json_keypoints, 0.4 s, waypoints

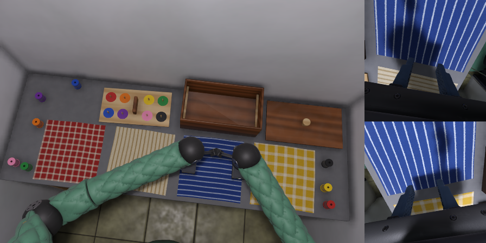R 560 -314 78, 0 0 -100, 99 -13 0, 44. L 582 -140 78, 0 0 -100, -99 13 0, 44. Camera 363 -103 1288, 30 -1 -95, -2 -100 1
{"right": {"points": [559.5, -314.5, 198.2, 528.0, -310.1, 78.1, 591.6, -318.4, 78.3]}, "left": {"points": [582.4, -139.3, 198.3, 550.2, -135.5, 78.4, 613.7, -143.5, 78.2]}}

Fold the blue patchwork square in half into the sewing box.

{"right": {"points": [557.4, -316.9, 134.3, 525.9, -312.5, 14.2, 589.5, -320.8, 14.3]}, "left": {"points": [580.5, -142.2, 133.8, 549.2, -138.3, 13.7, 612.6, -146.4, 13.9]}}
